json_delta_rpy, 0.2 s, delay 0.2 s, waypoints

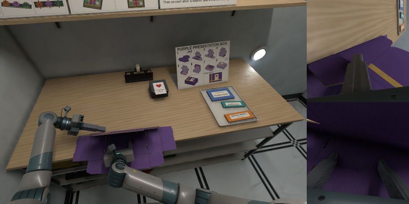R 499 151 819, 80 12 -59, 15 -99 0, 90. L 564 244 860, 9 -83 -55, 6 -54 84, 0. Base. Camera 127 -4 1576, 65 -5 -76, -7 -100 0

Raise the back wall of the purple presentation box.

{"right": {"position": {"x": -0.3, "y": -3.0, "z": -15.8}, "rotation": {"roll": -0.3, "pitch": 2.6, "yaw": 0.1}}, "left": {"position": {"x": 28.4, "y": 6.8, "z": 2.4}, "rotation": {"roll": -1.3, "pitch": 3.7, "yaw": -0.3}}, "base": {"forward": 0.2, "left": 0.7, "turn_left": 0.0}}
